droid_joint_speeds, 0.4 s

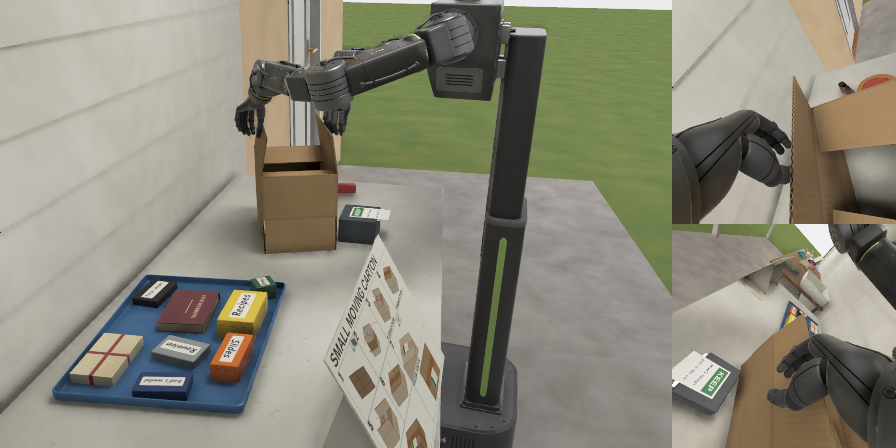R joints 62 31 -80 117 72 -60 -8, 374 35 312, -1 0 -100, 1 100 0, 24, tips 13 21 105, 17 57 105, 3 58 105, -10 58 102, -22 59 92. L joints 68 42 -77 90 64 -52 15, 599 136 311, 0 0 -100, -82 57 0, 24, tips 11 -21 105, 18 -57 106, 3 -57 106, -10 -58 102, -23 -60 92. Torso joints 894. Base. Camera -70 1667 746, 25 -88 -40, -96 -27 1

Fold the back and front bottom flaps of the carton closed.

[0.00, -0.19, 0.03, -0.60, 0.23, 0.07, -0.48, 0.70, 0.000, 0.000, 0.000, 0.000, 0.000, 0.000, 0.000, 0.000, 0.000, 0.000, 0.000, 0.000, 0.000, 0.000, 0.000, -0.20, 0.27, -0.02, 0.50, -0.30, 0.02, 0.32, 0.70, 0.004, 0.001, -0.002, 0.000, 0.000, 0.000, 0.000, 0.000, 0.000, 0.000, 0.000, 0.000, 0.000, 0.000, 0.000, 0.000, 0.000, 0.000, 0.000]
